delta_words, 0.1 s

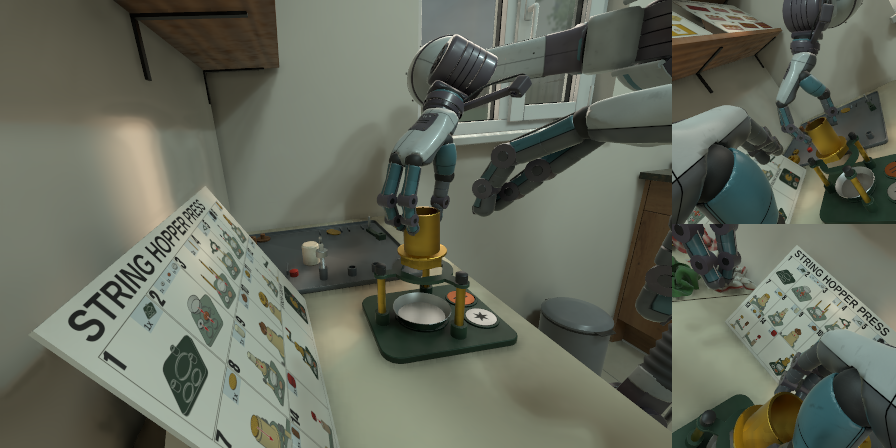R 128 145 469, 0 100 0, -82 0 -57, 49, tips 21 23 153, 34 92 155, 8 92 155. L 197 110 251, -27 90 35, 54 45 -71, 119, tips 21 14 152, 30 -130 154, 6 -130 154. Base. Camera 344, -2 30 95, 100 7 0

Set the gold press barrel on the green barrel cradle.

R right 2 down 3 tipaway 1 tipleft 1 close 15t503530493i498484497m500486496 L right 0t500500500i500500500m500500500 B500500500
